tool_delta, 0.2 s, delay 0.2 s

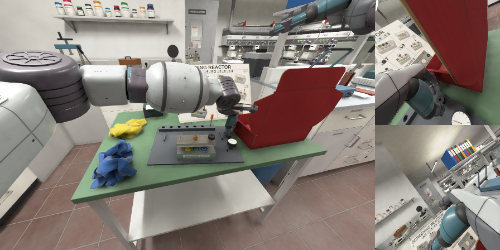R 267 -49 444, -71 26 66, 61 -24 75, 119, tips 21 -14 152, 30 130 154, 6 130 155. L 202 358 508, 0 100 0, -48 0 -88, 34, tips 22 -31 153, 34 -85 155, 9 -85 154. Camera 403, 0 54 84, 100 0 0

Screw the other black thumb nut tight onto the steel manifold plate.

R500500500 L500499516500501500499t500500500i500499500
